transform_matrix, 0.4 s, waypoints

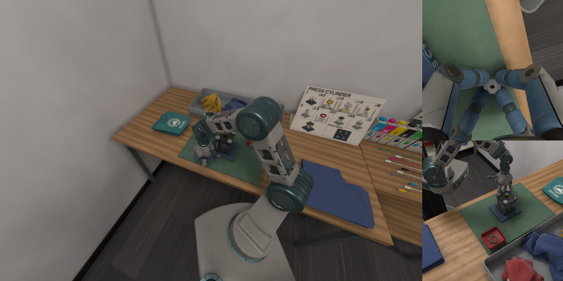R 462 107 32, 0 0 -100, 13 99 0, 18, tips 0 -19 156, 18 0 157, 0 18 157, -19 0 157. Base. Camera 16 149 734, 64 -12 -76, -18 -98 0
matrix: -0.992 0.125 0.004 0.462 0.125 0.992 -0.001 0.107 -0.004 -0.001 -1.000 0.032; gripper: 0.018; thumb: 0.000 -0.019 0.156; index: 0.018 0.000 0.157; middle: 0.000 0.018 0.157; ring: -0.019 0.000 0.157
base: 0.000 0.000 0.000

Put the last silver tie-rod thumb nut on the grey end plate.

matrix: -0.998 0.064 -0.004 0.465 0.064 0.998 0.002 0.104 0.004 0.001 -1.000 0.097; gripper: 0.004; thumb: 0.000 -0.009 0.152; index: 0.002 0.000 0.149; middle: 0.000 0.003 0.149; ring: -0.002 0.000 0.148
